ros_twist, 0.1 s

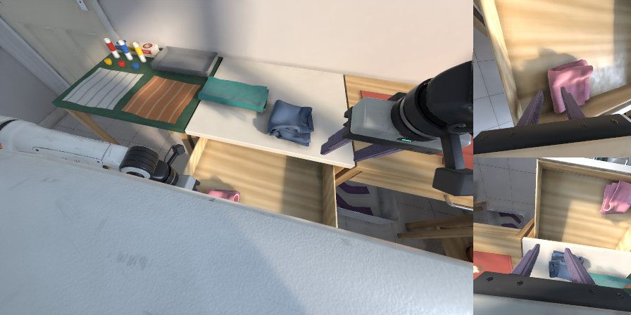R 381 -173 964, 29 0 -96, 0 100 0, 64. L 240 173 724, 0 -35 -94, 0 -94 35, 46. Base. Head 14 60. Camera 134 17 1275, 48 12 -87, 25 -97 0

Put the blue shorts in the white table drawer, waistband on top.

right_twist: {linear: {x: 0.000, y: 0.000, z: 0.000}, angular: {x: 0.00, y: 0.00, z: 0.00}}
right_gripper: {position: 0.064}
left_twist: {linear: {x: 0.007, y: 0.009, z: 0.066}, angular: {x: 0.00, y: 0.00, z: 0.00}}
left_gripper: {position: 0.046}
cmd_vel: {linear: {x: 0.000, y: 0.000}, angular: {z: 0.00}}
head: {pan: 0.00, tilt: 0.00}
